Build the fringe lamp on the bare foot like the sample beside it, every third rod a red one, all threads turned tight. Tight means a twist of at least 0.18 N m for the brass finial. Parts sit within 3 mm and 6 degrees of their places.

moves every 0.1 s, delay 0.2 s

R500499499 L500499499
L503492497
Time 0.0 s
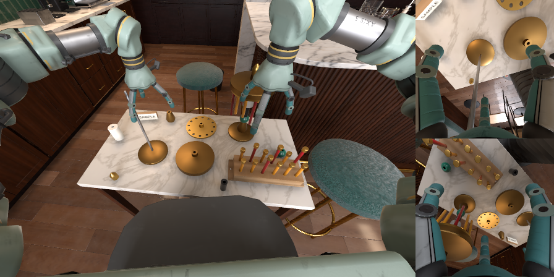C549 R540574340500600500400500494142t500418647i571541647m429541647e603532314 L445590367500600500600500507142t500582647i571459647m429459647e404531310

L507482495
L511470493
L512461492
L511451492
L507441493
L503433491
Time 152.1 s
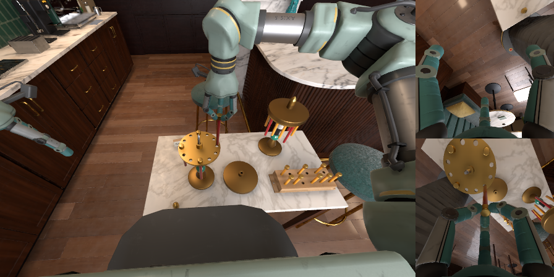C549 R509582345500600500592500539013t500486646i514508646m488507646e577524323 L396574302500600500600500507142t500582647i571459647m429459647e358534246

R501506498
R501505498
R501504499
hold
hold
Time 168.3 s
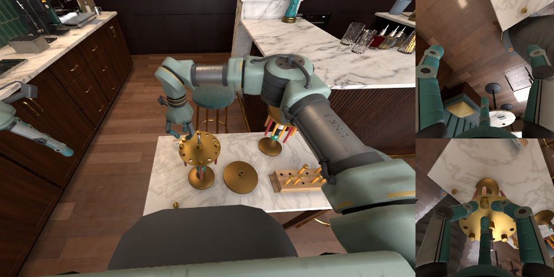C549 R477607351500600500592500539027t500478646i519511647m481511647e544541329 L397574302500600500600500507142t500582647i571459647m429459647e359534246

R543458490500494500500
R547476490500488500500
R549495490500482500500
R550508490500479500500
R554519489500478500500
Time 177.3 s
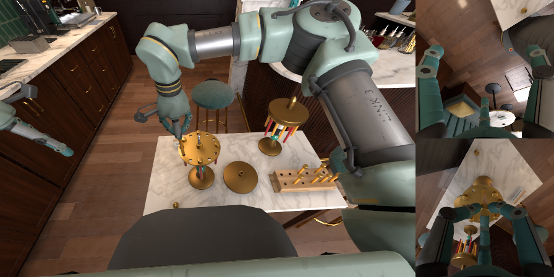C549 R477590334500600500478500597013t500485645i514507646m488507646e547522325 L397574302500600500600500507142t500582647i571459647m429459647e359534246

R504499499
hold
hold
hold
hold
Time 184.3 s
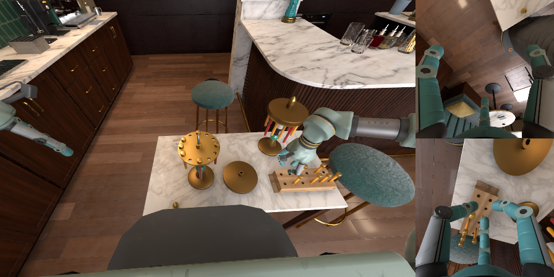C549 R588640331499600500508500600029t500478646i520511646m481511646e633551286 L396574302500600500600500507142t500582647i571459647m429459647e358534246

R545523497500504500500
R529514498
hold
hold
hold
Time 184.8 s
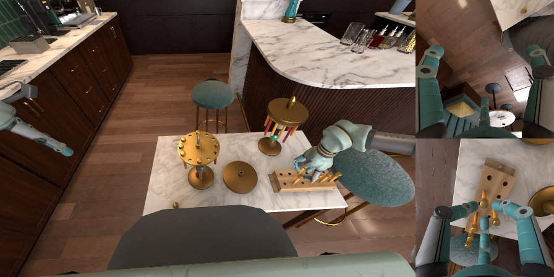C549 R604649331499600500513500599029t500478646i520511646m481511646e637554279 L396574302500600500600500507142t500582647i571459647m429459647e357534246

hold
hold
hold
R499499499
R498499500
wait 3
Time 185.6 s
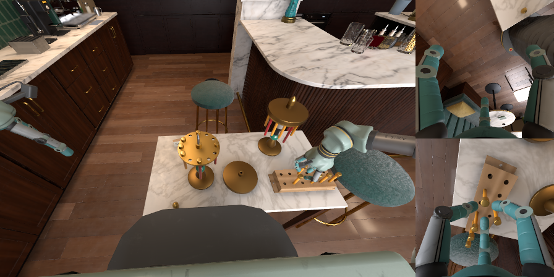C549 R604649331500600500513500599029t500478646i520511646m481511646e637555279 L396574302500600500600500507142t500582647i571459647m429459647e358534246

hold
R500507498
R500516498t500503500i497498500m503498500
R500523498i496498500m504498500
R500523498t500504500i496498500m504498500
R500517499t500504500i496498500m504498500
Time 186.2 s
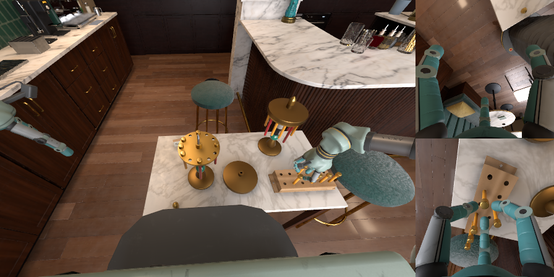C549 R604653331500600500513500599024t500480646i518510646m483510646e636556280 L396574302500600500600500507142t500582647i571459647m429459647e358534246

Ri496498500m504498500
R500503499t500504500i496497500m504498500
Rt500499501i499499500m501500500
Rt500504498i494496496m506496496
Rt500509495i488493492m512493492
Rt500513493i484491490m516491490
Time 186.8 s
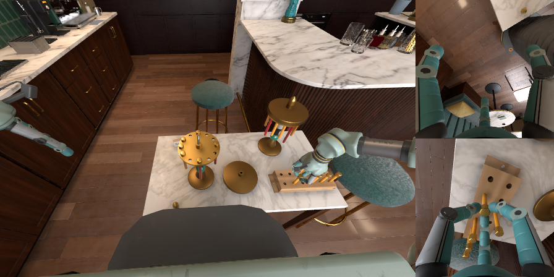C549 R604657331500600500513500599017t500483647i514508647m486508647e635558282 L396574302500600500600500507142t500582647i571459647m429459647e358534246

Rt500512494m515492491
R500496499i485492492m514492492
R500484499t500511495
R500470499
R499451499
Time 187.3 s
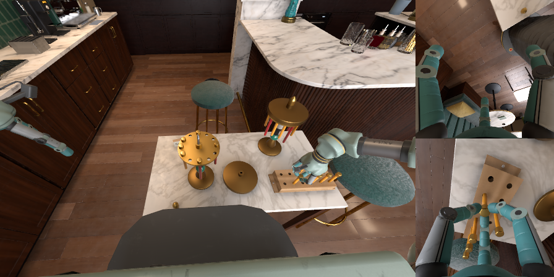C549 R604657331500600500513500599014t500485646i513507646m487507645e635558281 L396574302500600500600500507142t500582647i571459647m429459647e358534246

R498437499
R494428500
R488425501e503475492
R479427503e498474502
R471431505
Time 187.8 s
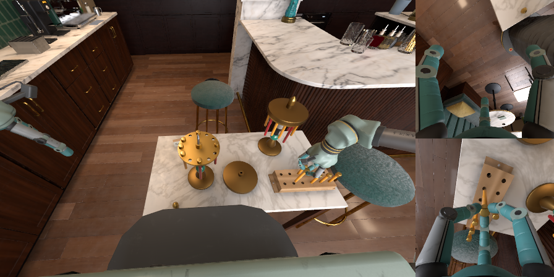C549 R603637331499600501513499599014t500485646i513507646m487507645e639550275 L396574302500600500600500507142t500582647i571459647m429459647e358534246

R465439507499504499500
R461448508499508499500
R459457508500515500500
R457465508500520500500
R453470509500524500500
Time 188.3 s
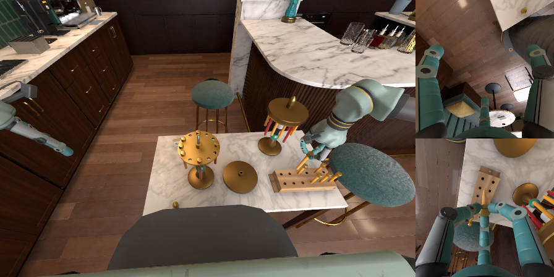C549 R592613334500600500517500598014t500485646i513507646m487507645e635541281 L396574302500600500600500507142t500582647i571459647m429459647e358534246

R446473511500525500500
R439475513500525500500
R433476515500525501500
R430477515500524501500
R429478515500524501500
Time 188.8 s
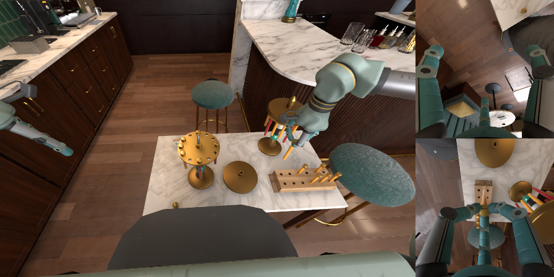C549 R572602338501600500547500588014t500485646i513507646m487507645e624535296 L396574302500600500600500507142t500582647i571459647m429459647e358534246

R429478514500523500500
R429478515501523500500
R429477515501523500500
R429478515501524501500
R429478514500524501500t500512494i486491492
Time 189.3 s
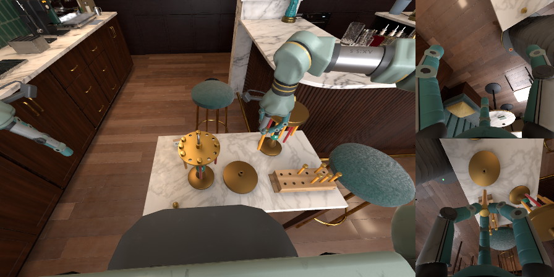C549 R545594344501600500572499570014t500485646i513507646m487507645e604529313 L396574302500600500600500507142t500582647i571459647m429459647e358534246

R429478514500524501500
R429477515500523501500
R430477515501523500500
R430477515501523500500
R431478514501523500500
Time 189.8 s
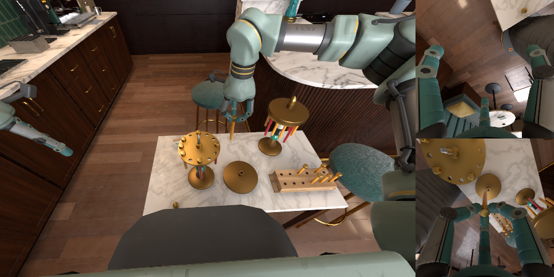C549 R517585350500600500590500543014t500485646i513507646m487507645e579525323 L396574302500600500600500507142t500582647i571459647m429459647e358534246

R437481512500524501500
R444486511501524501500
R452502510501519501500
R458518509501513500500
R471531506
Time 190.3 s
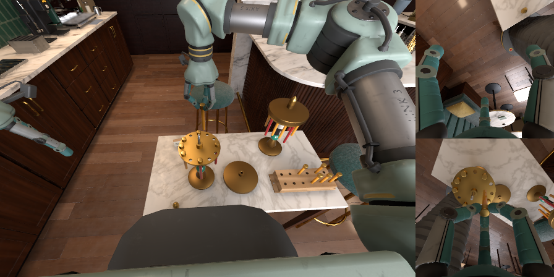C549 R492578356500600500599500513014t500485646i513507646m487507645e554522326 L397574302500600500600500507142t500582647i571459647m429459647e359534246

R484535503
R494526500
R500515499
hold
hold
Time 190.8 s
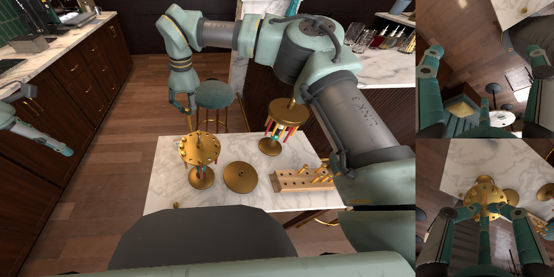C549 R482589358501600500600499505014t500485646i513507646m487507645e546530327 L397574302500600500600500507142t500582647i571459647m429459647e359534246

hold
R501499499500500501500m513492493
hold
hold
hold
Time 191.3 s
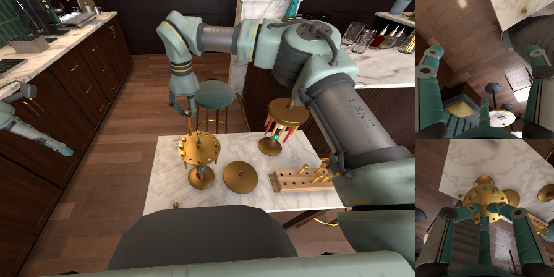C549 R482590358500600500600500505014t500485646i513507646m487507646e546530327 L397574302500600500600500507142t500582647i571459647m429459647e358534246

R502500498
R502502499
R502504499
R502505500
R502505499
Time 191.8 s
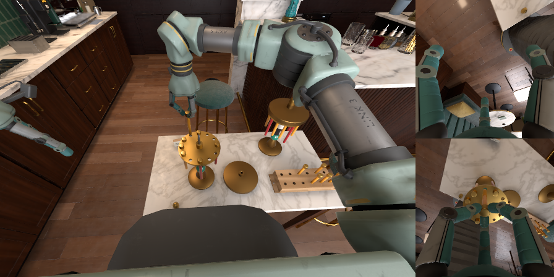C549 R482591358500600500600500505014t500485646i513507646m487507646e546531327 L397574302500600500600500507142t500582647i571459647m429459647e358534246

R502505499
R501505498
R501504498
R501503498
hold
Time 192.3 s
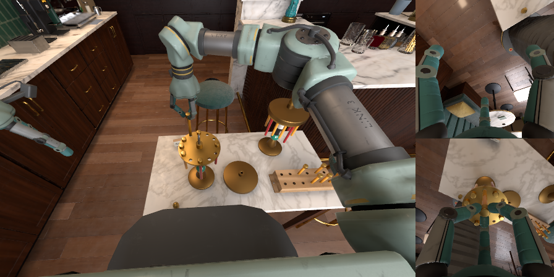C549 R482593358500600500600500505014t500485646i513507646m487507646e547532328 L397574302500600500600500507142t500582647i571459647m429459647e358534246

hold
hold
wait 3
R503498498
hold
hold
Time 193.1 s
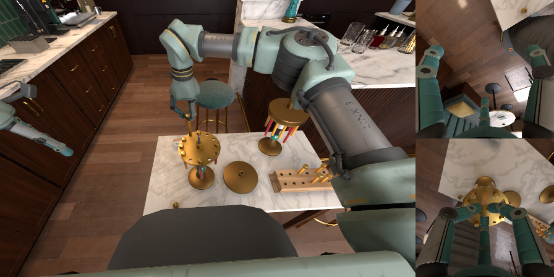C549 R482594358500600500600500505014t500485646i513507646m487507646e547533328 L397574302500600500600500507142t500582647i571459647m429459647e358534246

hold
hold
R502510498
R501522499
R501538499
R501547499
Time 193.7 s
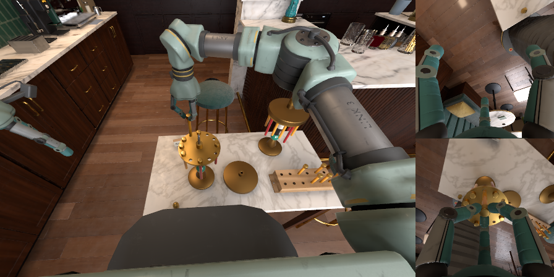C549 R482595358500600500600500505014t500485646i513507646m487507646e547534328 L397574302500600500600500507142t500582647i571459647m429459647e358534246

R501550499
R501547498
R501537498
R501526498t500509495i490493494m510494495
R501514498t500503498i496498498m503498498
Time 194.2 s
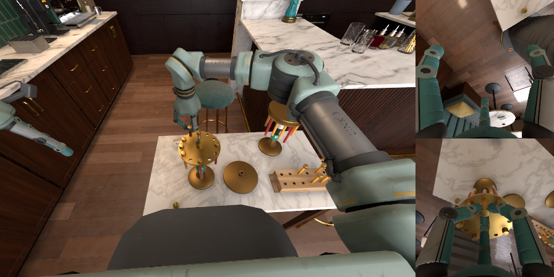C549 R482613358500600500600500505014t500485646i513507646m487507646e547545330 L397574302500600500600500507142t500582647i571459647m429459647e358534246

R501507499t500499500i501500500m499500500
Rt500498500i502501500m498501500
Rt500497500i503501500m498502500
Rt500497500i503502500m497502500
hold
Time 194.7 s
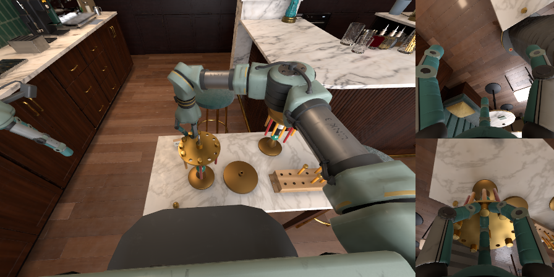C549 R482618358500600500600500505018t500483646i515508646m485508646e547548330 L397574302500600500600500507142t500582647i571459647m429459647e358534246

Rt500498500i502502500m497502500
Ri502501500
R502496498t500498500
R502485498t500499501
R503470498t500499501
R510453498
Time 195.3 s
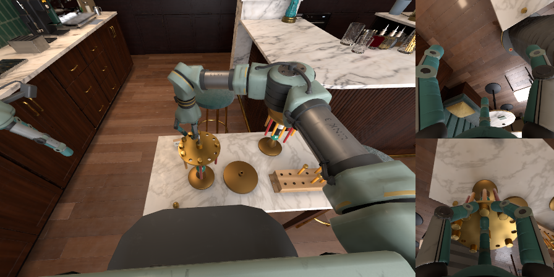C549 R482618358500600500600500505027t500479646i519511646m481510646e547548330 L397574302500600500600500507142t500582647i571459647m429459647e358534246

R521445496t500499500i501501500m499501500
R539452494500499500500e536471498
R556468492500498500500e552481497
R568489491500497500500e564493495
R573504490500497500500e566503493
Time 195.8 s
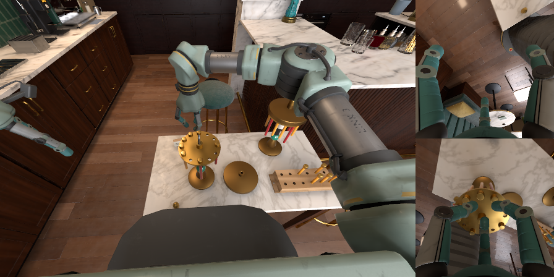C549 R489602357500600501600500505029t500477647i519511646m481511646e557537329 L397574302500600500600500507142t500582647i571459647m429459647e359534246

R575513490500497499500
R574517490499497499500
R574518490499497499500
R573519490499497500500
R574519489500497500500
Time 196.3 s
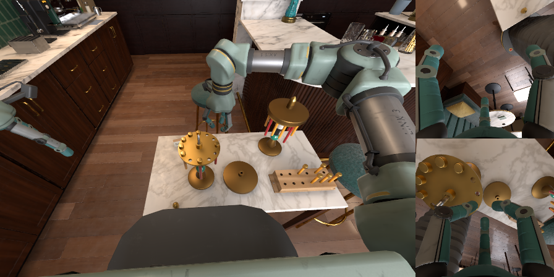C549 R516604355500600501600500509029t500477647i520511646m480511646e583538325 L396574302500600500600500507142t500582647i571459647m429459647e358534246

R574519490500497500500
R575519490
R574518490500497500500
R574519490
R574518490500497500500
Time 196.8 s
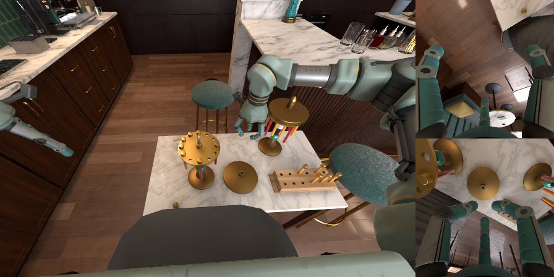C549 R544612352500600501599500513029t500477647i520511646m480511646e606542314 L396574302500600500600500507142t500582647i571459647m429459647e358534246

R574519490
R574518490500497500500
R574519490500497500500
R574519490500497500500
R574519490500497499500
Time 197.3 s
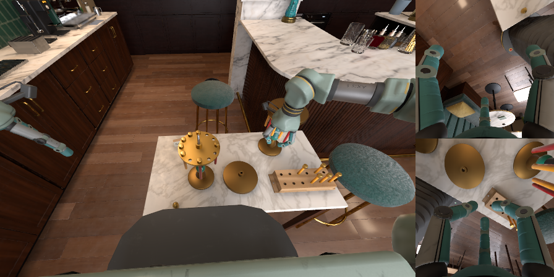C549 R573619348500600500599500517029t500477647i520511646m480511646e624546298 L396574302500600500600500507142t500582647i571459647m429459647e358534246

R573519490500497499500
R571522491500497499500
R568528491500497500500
R557540492
R545550494
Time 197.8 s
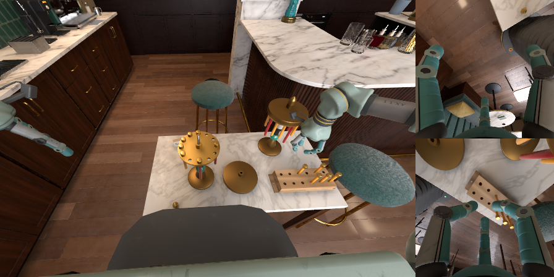C549 R601628346500600500598500521029t500477647i520511646m480511646e634550285 L396574302500600500600500507142t500582647i571459647m429459647e358534246

R527552496
R514546497
R505530498
hold
R500504499
